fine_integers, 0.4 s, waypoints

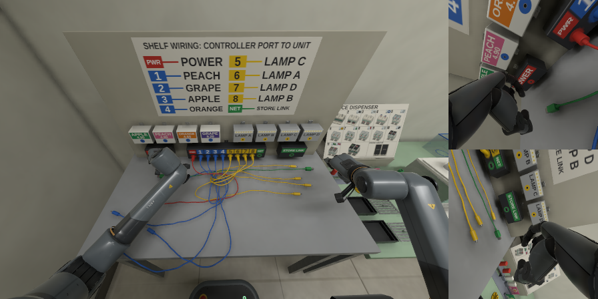R 482 -465 142, 27 -53 -81, 96 22 18, 16, tips 17 24 108, 26 68 109, 6 44 75, -13 40 67. L 569 291 95, 2 48 -88, -94 -29 -19, 16, tips 18 -24 108, 26 -69 109, 6 -44 75, -13 -40 66. Base. Camera 132 -2 620, 71 -2 -70, -3 -100 0
48232,-46511,14154,16376,19418,-3227,1586,1706,2382,10798,2594,6845,10859,560,4390,7504,-1313,4046,6663,56922,29141,9477,-22063,15467,3681,1592,1758,-2378,10763,2595,-6875,10933,560,-4365,7477,-1310,-4012,6644,0,0,0

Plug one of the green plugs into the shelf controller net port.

48247,-46513,14122,16379,19422,-3230,1598,1713,2375,10798,2591,6847,10855,560,4390,7444,-1334,4071,6596,56436,29056,8568,-21897,15680,4298,3008,1758,-1278,10963,2695,-7975,11133,560,-4399,7425,-1318,-4011,6654,0,0,-3
